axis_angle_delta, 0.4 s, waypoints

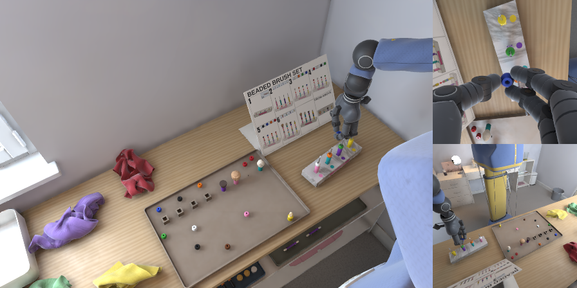R 550 -650 191, 4 0 -100, -93 37 -4, 8, tips 0 -16 176, 15 17 177, -15 11 178. Base. Camera 133 215 1258, 50 -36 -79, -64 -77 -6

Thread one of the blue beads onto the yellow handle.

position: -1.4 -8.1 0.4; rotation: -0.99 0.06 -0.16 0.4; gripper: 0.0; thumb: 0.0 0.3 -0.1; index: 0.0 -0.2 -0.1; middle: 0.0 -0.3 -0.1
